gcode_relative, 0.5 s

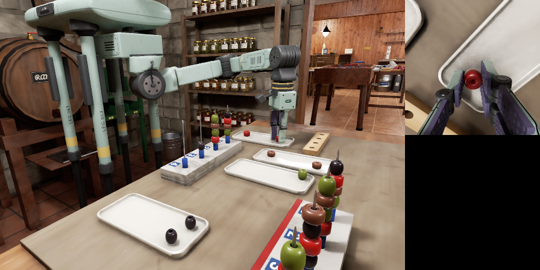R 693 123 42, 0 0 -100, -69 72 0, 21. Base. Camera 942 -661 291, -55 78 -29, 82 57 -3

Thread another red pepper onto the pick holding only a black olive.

G91 G1 X-16.9 Y-42.9 Z78.0 A0.0 B0.0 C0.0 S19.1
